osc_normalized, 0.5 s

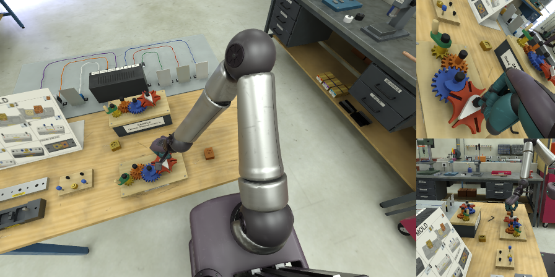R 406 275 101, 1 1 -100, 63 78 2, 0, tips 21 44 81, 18 44 123, 6 43 75, -10 40 66, -23 39 60. Base. Camera 7 141 837, 53 -9 -84, -17 -99 0

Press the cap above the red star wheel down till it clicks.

[0.011, 0.021, 0.128, 0.000, 0.000, 0.000, 1.00, 0.000, 0.000, 0.000, -0.003, 0.009, 0.004, 0.000, 0.000, 0.000, 0.000, 0.000, 0.000, 0.000, 0.000, 0.000, 0.000, 0.000, 0.000]
